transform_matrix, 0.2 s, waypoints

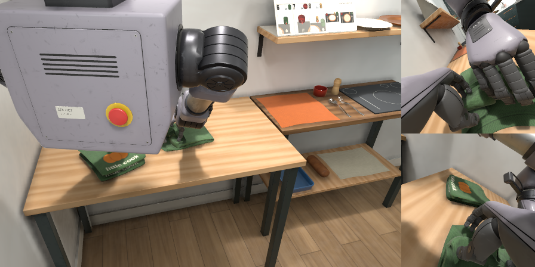R 513 -20 41, -12 3 -99, -22 97 6, 43, tips 15 17 124, 23 75 125, 5 75 125, -13 75 122, -34 73 110. L 614 29 41, 2 -21 -98, -57 80 -19, 44, tips 15 -17 124, 23 -76 125, 5 -75 125, -13 -76 122, -34 -76 110. Base. Camera -525 -231 756, 83 7 -55, 9 -100 1
right matrix: -0.968 -0.220 -0.117 0.513 -0.225 0.974 0.034 -0.020 0.106 0.060 -0.993 0.041; gripper: 0.043; thumb: 0.015 0.017 0.124; index: 0.023 0.075 0.125; middle: 0.005 0.075 0.125; ring: -0.013 0.075 0.122; little: -0.034 0.073 0.110
left matrix: -0.825 -0.565 0.019 0.614 -0.556 0.804 -0.212 0.029 0.104 -0.186 -0.977 0.041; gripper: 0.044; thumb: 0.015 -0.017 0.124; index: 0.023 -0.076 0.125; middle: 0.005 -0.075 0.125; ring: -0.013 -0.076 0.122; little: -0.034 -0.076 0.110
base: 0.000 0.000 0.000

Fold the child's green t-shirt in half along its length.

right matrix: -0.967 -0.219 -0.130 0.511 -0.229 0.971 0.069 -0.016 0.111 0.096 -0.989 0.041; gripper: 0.042; thumb: 0.015 0.019 0.124; index: 0.023 0.076 0.125; ring: -0.014 0.076 0.122; little: -0.034 0.076 0.109
left matrix: -0.819 -0.573 -0.037 0.612 -0.565 0.815 -0.129 0.032 0.104 -0.085 -0.991 0.041; gripper: 0.043; thumb: 0.015 -0.018 0.124; middle: 0.005 -0.076 0.125; ring: -0.014 -0.076 0.121
